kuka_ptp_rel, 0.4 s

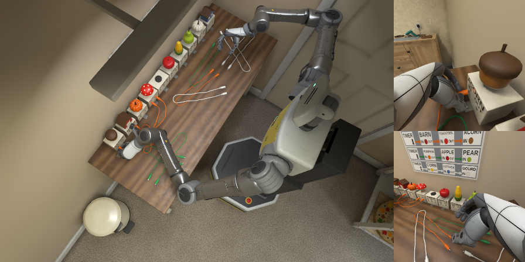R joints 5 83 -13 110 -84 38 -153, 518 -332 203, 0 54 -84, 100 0 0, 40, tips 14 23 134, 25 79 135, 6 79 135, -11 80 131. L joints 33 34 -39 81 -1 -88 136, 743 382 32, 53 -1 -85, -2 -100 0, 0, tips 18 -39 122, 20 -61 124, 7 -49 68, -11 -47 60. Torso joints 766. Base. Camera 302 523 1513, 9 -28 -96, -87 -49 6

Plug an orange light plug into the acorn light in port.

R: PTP_REL {A1 0.11, A2 -0.06, A3 -0.08, A4 -0.06, A5 -0.03, A6 0.06, A7 0.01}
R: GRIP(39.5)
L: PTP_REL {A1 0.50, A2 -0.38, A3 -0.08, A4 -0.95, A5 -0.17, A6 0.19, A7 0.18}
L: SET_thumb({thumb_x 1.0, thumb_y -8.0, thumb_z -4.5})
L: SET_index({index_x 1.5, index_y 6.6, index_z -4.2})
